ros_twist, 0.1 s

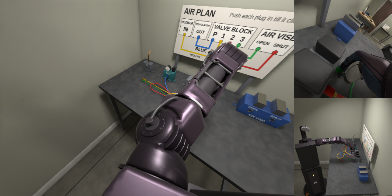R -173 -654 50, 6 -13 -99, -93 34 -11, 8, tips 11 29 104, 17 51 106, 5 48 105, -9 36 47, -19 35 43. Base. Head -71 48. Camera 75 -73 533, 22 -64 -74, -95 -32 0

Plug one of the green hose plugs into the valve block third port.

twist: {linear: {x: 0.009, y: 0.028, z: -0.004}, angular: {x: 0.00, y: 0.00, z: 0.00}}
gripper: {position: 0.000}
thumb: {thumb_x: -0.004, thumb_y: -0.016, thumb_z: 0.020}
index: {index_x: 0.000, index_y: 0.010, index_z: 0.005}
middle: {middle_x: 0.000, middle_y: 0.009, middle_z: 0.010}
ring: {ring_x: 0.000, ring_y: 0.000, ring_z: 0.000}
little: {little_x: 0.000, little_y: 0.000, little_z: 0.000}
cmd_vel: {linear: {x: -0.001, y: -0.004}, angular: {z: 0.01}}
head: {pan: 0.00, tilt: 0.00}
